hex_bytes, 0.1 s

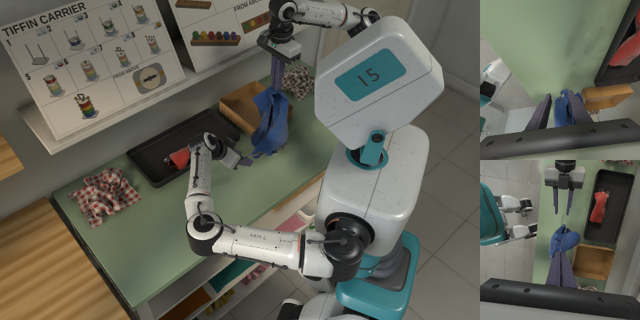R 119 816 1065, 0 100 0, -65 1 76, 2. L 17 1045 960, 47 74 48, -69 -3 72, 43. Base. Camera 1942, 0 74 67, 100 0 0

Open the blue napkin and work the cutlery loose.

800800800800800800FFF7E680484F800800800A9C800800800
